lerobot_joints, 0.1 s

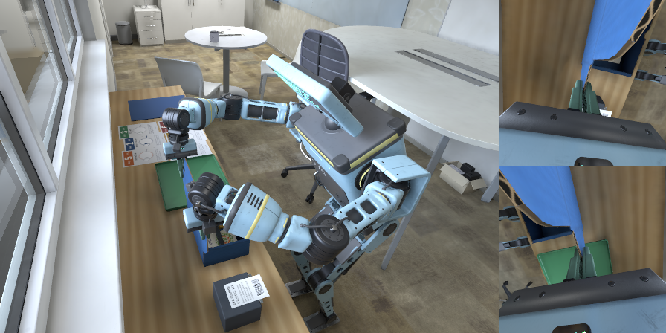R joints 126 25 -81 65 99 -95 -48, 632 -153 192, 0 21 -98, 100 0 0, 3. L joints 123 26 -74 66 95 -98 -48, 630 160 195, 0 -22 -98, -100 0 0, 4. Torso joints 361. Base. Camera 760 774 899, -31 -74 -59, -93 36 5
{"right_j1.pos": 126.0, "right_j2.pos": 25.2, "right_j3.pos": -80.7, "right_j4.pos": 65.1, "right_j5.pos": 98.8, "right_j6.pos": -95.0, "right_j7.pos": -48.1, "right_grip.pos": 2, "left_j1.pos": 122.9, "left_j2.pos": 25.8, "left_j3.pos": -74.1, "left_j4.pos": 65.8, "left_j5.pos": 94.8, "left_j6.pos": -98.2, "left_j7.pos": -48.0, "left_grip.pos": 4, "t1.pos": 361.1, "forward.pos": 0.0, "left.pos": 0.0, "turn_left.pos": 0.0}

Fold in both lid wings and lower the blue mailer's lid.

{"right_j1.pos": 126.0, "right_j2.pos": 25.2, "right_j3.pos": -80.7, "right_j4.pos": 65.1, "right_j5.pos": 98.8, "right_j6.pos": -95.0, "right_j7.pos": -48.1, "right_grip.pos": 0, "left_j1.pos": 122.9, "left_j2.pos": 25.7, "left_j3.pos": -74.1, "left_j4.pos": 65.8, "left_j5.pos": 94.8, "left_j6.pos": -98.2, "left_j7.pos": -48.0, "left_grip.pos": 0, "t1.pos": 361.1, "forward.pos": -0.2, "left.pos": 0.2, "turn_left.pos": 0.0}
